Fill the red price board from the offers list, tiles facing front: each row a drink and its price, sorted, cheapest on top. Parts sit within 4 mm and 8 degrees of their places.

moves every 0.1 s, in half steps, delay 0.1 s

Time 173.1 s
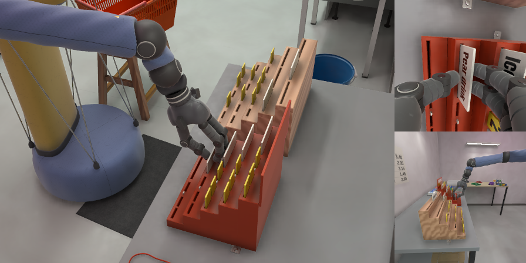C544 R493741484536592487586461468015t500488677i515525679m485526679e357639497

hold
hold
hold
R502500498
R502492498
R502476498
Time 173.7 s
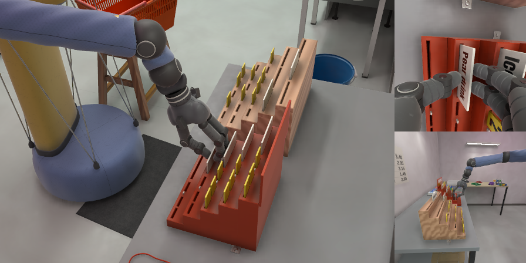C544 R493740484536592487586461468013t500490675i515526679m485526679e357639497

R502460500
R501452508
R502452520500500502500e484482501
R511462541
R521470560
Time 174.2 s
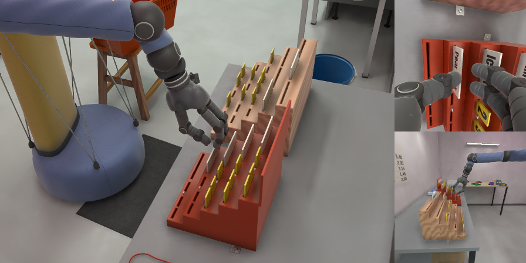C544 R493729488536592487586461468013t500490675i515526679m485526679e357636497

R536478575
R546490582
R553490585
R555488585
R555488585
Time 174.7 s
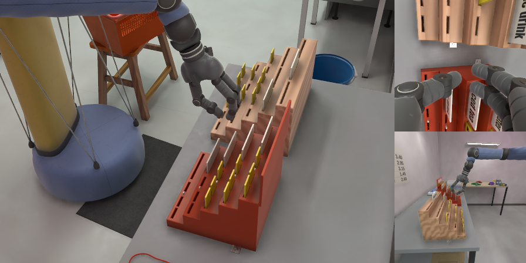C544 R504723510536592487587462468013t500490675i515526679m485526679e370632500

R558488583e561474515
R560492577
R565494571
R556508555502500502500
R547518540
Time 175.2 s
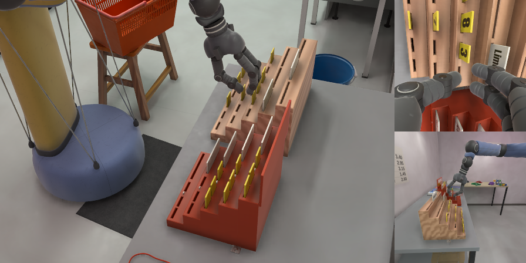C544 R519721530535593487587462468013t500490675i515526679m485526679e390627505

R529536518
R514546505e502504500
R504546498e496508498
R502540498e490510495
R502530498
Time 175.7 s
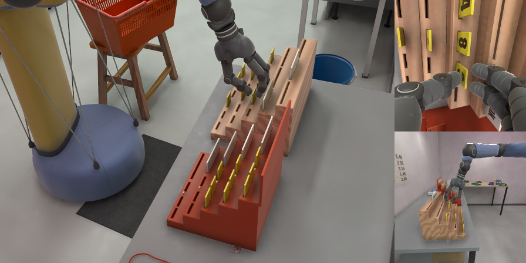C544 R523730533535593487587463468013t500490675i515526679m485526679e395629507

R502518496
hold
hold
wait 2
Rt500510494i500494500m500494500
Ri500494501m500494501
